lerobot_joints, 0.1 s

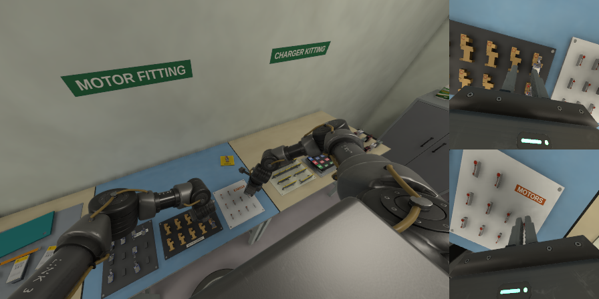R joints 66 51 -115 98 -33 -21 89, 448 -334 38, 19 15 -97, 63 -78 0, 6. L joints 63 -13 -111 71 -66 -39 -5, 442 -71 45, 31 1 -95, 2 -100 0, 28. Torso joints 905. Base. Camera 123 -38 797, 63 -31 -71, -44 -90 0
{"right_j1.pos": 66.4, "right_j2.pos": 50.5, "right_j3.pos": -115.4, "right_j4.pos": 98.5, "right_j5.pos": -33.0, "right_j6.pos": -21.1, "right_j7.pos": 89.3, "right_grip.pos": 5, "left_j1.pos": 62.7, "left_j2.pos": -12.9, "left_j3.pos": -110.8, "left_j4.pos": 71.2, "left_j5.pos": -66.4, "left_j6.pos": -38.7, "left_j7.pos": -4.8, "left_grip.pos": 25, "t1.pos": 904.7, "forward.pos": 0.0, "left.pos": 0.0, "turn_left.pos": 0.0}

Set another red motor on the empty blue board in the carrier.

{"right_j1.pos": 67.2, "right_j2.pos": 48.0, "right_j3.pos": -114.4, "right_j4.pos": 99.9, "right_j5.pos": -35.6, "right_j6.pos": -22.8, "right_j7.pos": 92.0, "right_grip.pos": 5, "left_j1.pos": 63.0, "left_j2.pos": -6.0, "left_j3.pos": -110.2, "left_j4.pos": 82.0, "left_j5.pos": -70.1, "left_j6.pos": -41.9, "left_j7.pos": 1.6, "left_grip.pos": 25, "t1.pos": 904.7, "forward.pos": 0.0, "left.pos": 0.0, "turn_left.pos": 0.0}
